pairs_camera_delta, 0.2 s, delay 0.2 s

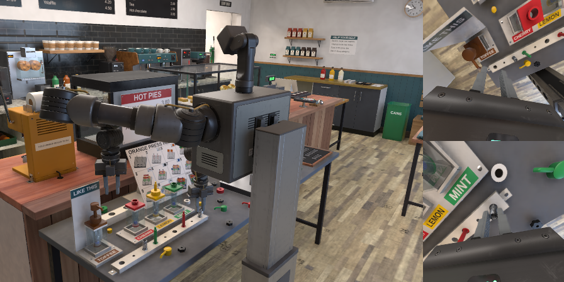R -54 320 1676, -4 96 29, 92 -8 39, 18. L -377 188 1343, -4 96 29, 98 -1 18, 28. Base. Camera 856, 3 -96 -29

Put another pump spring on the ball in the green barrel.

R: position x=-10 y=-55 z=-11 grip=-4 | L: position x=+0 y=+0 z=+0 | base forward=+0 left=+0 turn_left=+0.0
